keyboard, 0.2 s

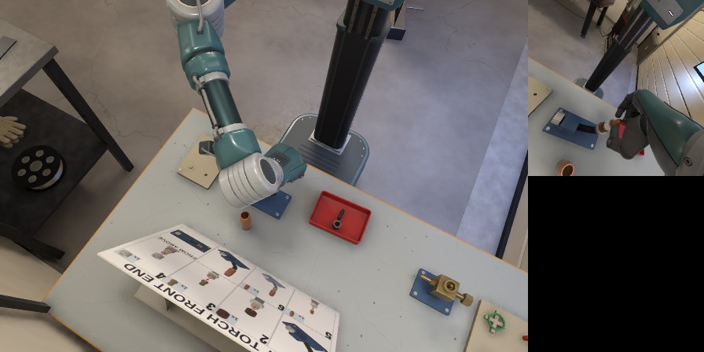R 22 710 325, 1 100 1, 57 -1 82, 8, tips 17 30 106, 18 63 108, 6 44 74, -10 40 66, -21 39 60. Camera 863, 0 91 42, 100 1 0

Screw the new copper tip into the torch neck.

> r1 x7 thumb 0 5 0 index 0 -5 -1
